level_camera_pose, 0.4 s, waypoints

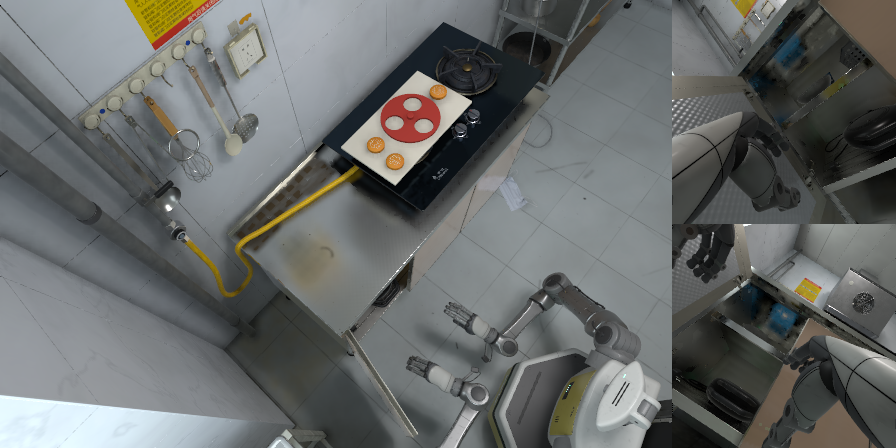R 267 1843 433, -77 38 52, -31 -93 21, 104, tips 9 -10 133, 25 112 135, 6 113 135, -11 113 131. L 113 1758 234, -63 71 32, 63 70 -32, 55, tips 13 -15 134, 25 -87 135, 7 -87 135, -11 -87 131. Base. Camera 1953, -10 90 42, 99 11 0
R567961358423538552469407521104t500500500i500500500m500500500r500500500 L528939309437571532563570468055t500500500i500500500m500500500r500500500 B500500500

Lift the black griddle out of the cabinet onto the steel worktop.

R567964358 L528942309437571532563570468055m500502500r499500500
